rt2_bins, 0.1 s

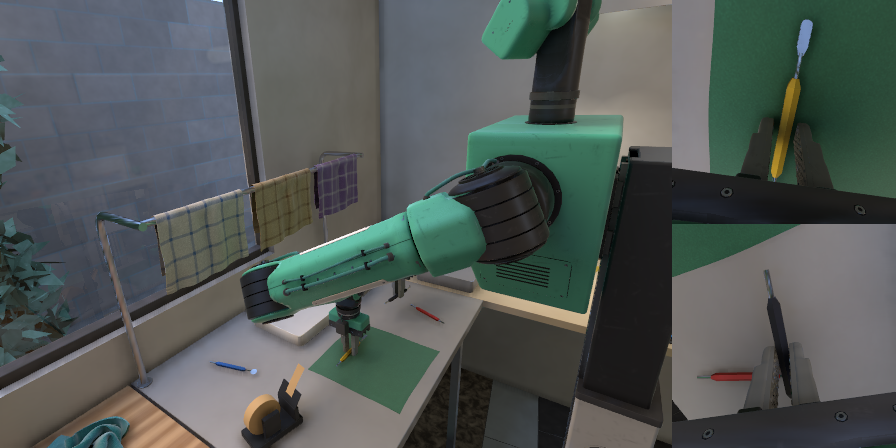R 449 -196 91, -1 0 -100, 99 -16 -1, 11. L 483 41 15, 0 0 -100, -100 -1 0, 20. Base. Camera -40 773 730, 56 -75 -34, -81 -58 -5

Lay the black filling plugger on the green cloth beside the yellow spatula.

0 128 128 128 128 128 128 236 128 128 131 128 128 128 195 128 128 128
